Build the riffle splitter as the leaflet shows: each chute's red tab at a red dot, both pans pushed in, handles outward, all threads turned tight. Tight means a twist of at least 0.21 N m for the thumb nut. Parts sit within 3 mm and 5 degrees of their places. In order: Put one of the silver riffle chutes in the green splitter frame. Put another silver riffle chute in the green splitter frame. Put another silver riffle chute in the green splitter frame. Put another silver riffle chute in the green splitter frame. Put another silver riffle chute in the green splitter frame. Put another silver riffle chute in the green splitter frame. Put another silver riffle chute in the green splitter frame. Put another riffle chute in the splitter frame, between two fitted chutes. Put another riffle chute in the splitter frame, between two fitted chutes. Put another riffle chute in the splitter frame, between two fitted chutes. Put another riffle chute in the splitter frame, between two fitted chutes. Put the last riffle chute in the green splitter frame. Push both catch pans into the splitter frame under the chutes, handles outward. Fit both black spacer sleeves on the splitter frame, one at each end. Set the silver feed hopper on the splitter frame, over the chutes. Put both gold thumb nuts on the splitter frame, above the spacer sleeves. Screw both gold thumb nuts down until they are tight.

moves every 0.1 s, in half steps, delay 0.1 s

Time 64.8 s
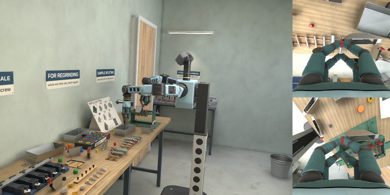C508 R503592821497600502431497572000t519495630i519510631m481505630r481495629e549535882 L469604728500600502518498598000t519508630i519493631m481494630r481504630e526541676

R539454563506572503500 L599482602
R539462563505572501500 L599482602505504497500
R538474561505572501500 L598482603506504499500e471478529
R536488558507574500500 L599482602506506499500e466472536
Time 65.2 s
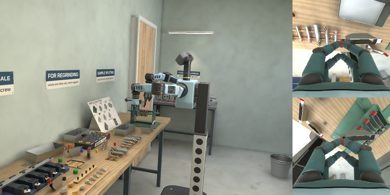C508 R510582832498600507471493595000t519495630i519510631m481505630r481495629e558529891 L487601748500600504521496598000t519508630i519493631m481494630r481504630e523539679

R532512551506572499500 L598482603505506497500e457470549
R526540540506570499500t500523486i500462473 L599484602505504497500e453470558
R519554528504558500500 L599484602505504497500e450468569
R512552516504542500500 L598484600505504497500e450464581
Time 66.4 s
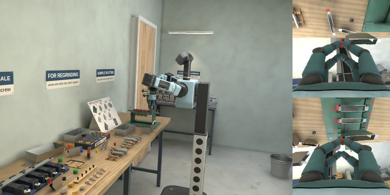C508 R516592842503599512529488595000t519495630i519510631m481505630r481495629e562532895 L520595782502600509526491596000t519508630i519493631m481494630r481504630e509528702

hold
hold
R502498499
L501500497
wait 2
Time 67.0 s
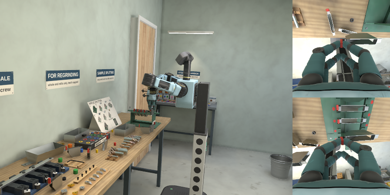C508 R516592842503599512529488595000t519495630i519510631m481505630r481495629e562532895 L519595782503600509526490596000t519508630i519493631m481494630r481504630e509528702

Ri500462471
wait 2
R500502493
R497504488 Lt500476486i500537472
R497506488
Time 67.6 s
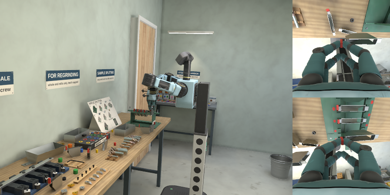C508 R516593842503599512529488595000t519495630i519510631m481505630r481495629e562532895 L519595782503600509526490596000t519508630i519493631m481494630r481504630e509528702

R499508494
R501514497
R503520501
R503530501
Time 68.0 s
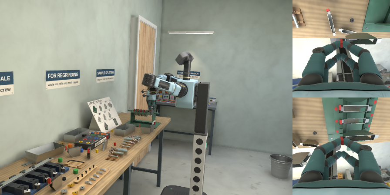C508 R515595841504599512529488595000t519495630i519510631m481505630r481495629e560533894 L519595782503600509526490596000t519508630i519493631m481494630r481504630e509528702

R503538501
R504546502
R503548505
R505552504
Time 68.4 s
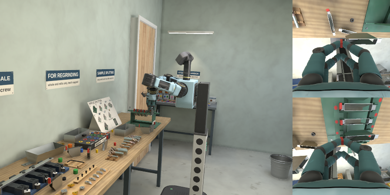C508 R515602841504599512529488595000t519495630i519510631m481505630r481495629e560536895 L519595782503600509526490596000t519508630i519493631m481494630r481504630e509528702

R504552502e494516497
R504546500t500522487
R503532501
R503518501
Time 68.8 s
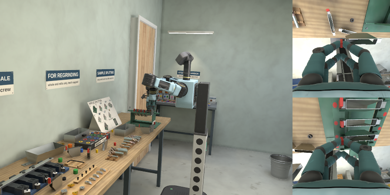C508 R515609842504599512529488595000t519495630i519510631m481505630r481495629e559539894 L519595782503600509526490596000t519508630i519493631m481494630r481504630e509528702

hold
hold
hold
R502496499t500512494i500478488m500482490r500517490
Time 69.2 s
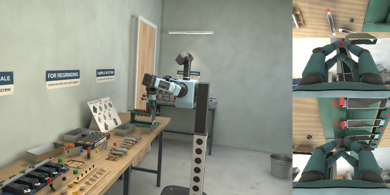C508 R515612842503599512529488595000t519495630i519510631m481505630r481495629e559540894 L519595782503600509526490596000t519508630i519493631m481494630r481504630e509528702

R502490499t499500500i500501500m500499500r500499500 L504498502
R502470499t500498500i500502500m500502500r500498500 L504496519
R506450503500502500500t500496500i500504500m500504500r500496500 L506494538
R521436527498504501500t500488500i500508499m500510500r500491500 L509490571498502501500
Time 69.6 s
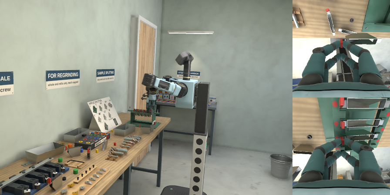C508 R515610842503599512529488595003t518494631i519513632m481506630r481493630e559539895 L519595782503600509526490596000t519508630i519493631m481494630r481504630e509528703

R538438557496508500500t500488500i500508499m500510500r500490500 L511488598497502502500
R556466588494510501500i500504500m500509501r500492501 L513486617497502502500e479478631
R569500606494512501500t500497500r500495501 L516486625497502502500
R576522613494514501500i500499500 L516484625497502502500
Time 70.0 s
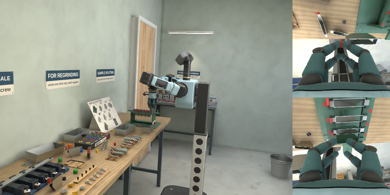C508 R522601851503600509533491594022t518481631i519520631m481517631r481483630e574537904 L521593799502600507527493596000t519508630i519493631m481494630r481504630e504524725

R579532614494514501500 L515484624
R576534613492514502500m500501500 L514484622499502503500
R575534611493514504500r500499500 L513484620499502503500
R576538609495514503500 L513486620499502503500
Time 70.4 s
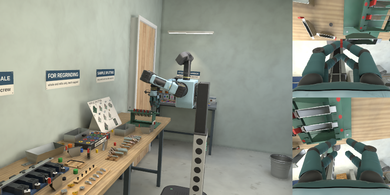C508 R534606871501600504541496591022t518481631i519519631m481518631r481482631e600544911 L523591821502600504528496596000t519508630i519493631m481494630r481504630e506524748

R572542604497514502500 L511488614499502503500
R555550577497510502500 L509502583499502503500
R535552547 L506514545
R516538519500502500500 L500518516
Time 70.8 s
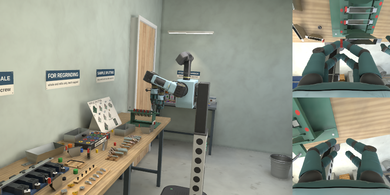C508 R544613887500600500547500588022t518481631i519519631m481519631r481481631e616548910 L525590838501600502529498596000t519508630i519493631m481494630r481504630e511526761

R504520502 L497514502
hold
hold
hold
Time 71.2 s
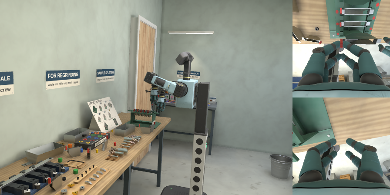C508 R546618889500600500548500588022t518481631i519519631m481519631r481481631e618549910 L524593840501600502529498596000t519508630i519493631m481494630r481504630e512528764

hold
hold
hold
hold
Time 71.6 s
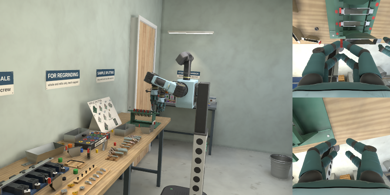C508 R546618889500600500548500588022t518481631i519519631m481519631r481481631e618549910 L524593840500600502529498596000t519508630i519493631m481494630r481504630e512528764

hold
R500496496 L501498495
hold
hold
L501498495
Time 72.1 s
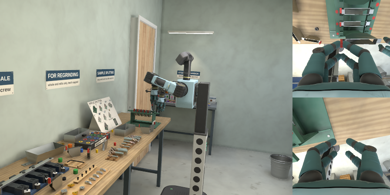C508 R546618889500600500548500588022t518481631i519519631m481519631r481481631e618549910 L524593840500600502529498596000t519508630i519493631m481494630r481504630e512527764

hold
hold
hold
L499500494
L495502491
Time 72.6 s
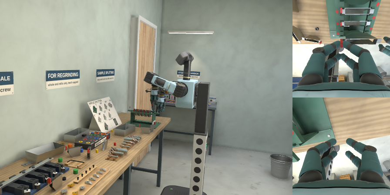C508 R546618889500600500548500588022t518481631i519519631m481519631r481481631e618549910 L524593840500600502529498596000t519508630i519493631m481494630r481504630e512527763

L495504491
L497506495
L501512497
L503522498500500500500
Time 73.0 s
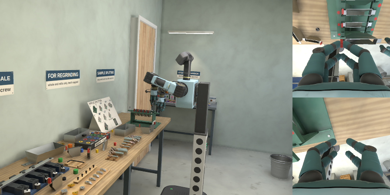C508 R546618889500600500548500588022t518481631i519519631m481519631r481481631e618549910 L523594839500600502529498596000t519508630i519493631m481494630r481504630e511528763

L503532498
L503540498
L504544500
L505548501500500500500
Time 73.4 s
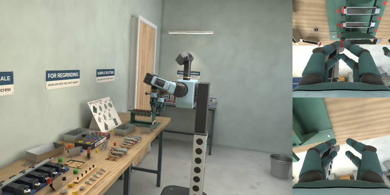C508 R546618889500600500548500588022t518481631i519519631m481519631r481481631e618549910 L524600839500600502529498596000t519508630i519493631m481494630r481504630e511531764

L505552501
L504552500
L503544498
L502532496
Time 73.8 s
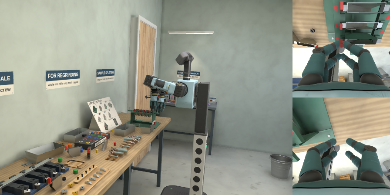C508 R546618889500600500548500588022t518481631i519519631m481519631r481481631e618549910 L524609840501600501529499596000t519508630i519493631m481494630r481504630e511534765

hold
L501506497
hold
hold
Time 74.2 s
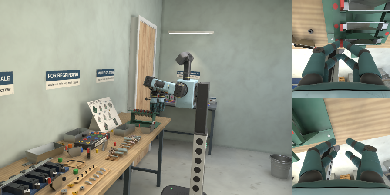C508 R546618889500600500548500588022t518481631i519519631m481519631r481481631e618549910 L524612840501600502529498596000t519508630i519493631m481494630r481504630e511536766

hold
R501478497 L502496496t500488494i500521488m500518490r500481489
R500452493 L502490496t501500500i500501500m500501500r500501500e503490501
R494420478 L502470496t500502500i500498500m500498500r500502500
R485404455 L499450491500496500500t500504500i500496500m500496500r500504500
